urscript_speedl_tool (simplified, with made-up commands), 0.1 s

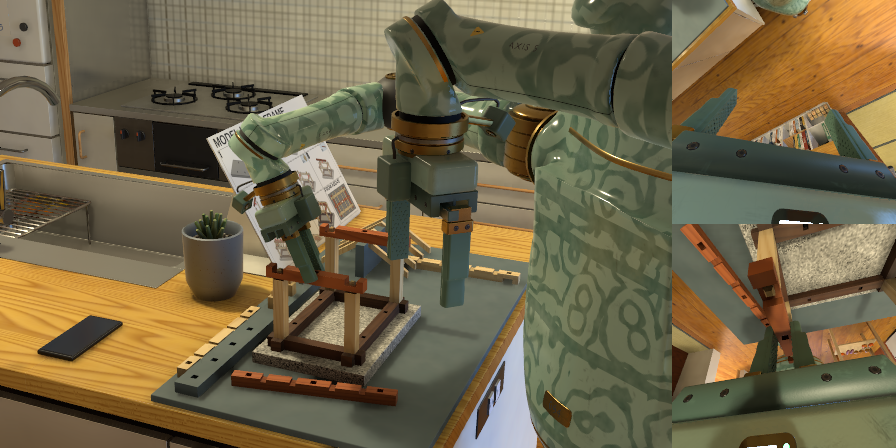R -31 561 1319, 38 91 -16, 39 0 92, 17. L 87 353 837, 0 100 0, 35 0 -94, 110. Base. Camera 732, 0 34 94, 100 -1 0

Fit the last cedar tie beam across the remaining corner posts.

right: speedl(in_tool([0.006, -0.001, 0.012, 0.00, 0.00, 0.00]), a=5)
right: rq_move(255)
left: speedl(in_tool([0.000, 0.000, 0.000, 0.00, 0.00, 0.00]), a=5)
left: rq_move(0)
set_base([0.000, 0.000, 0.00])
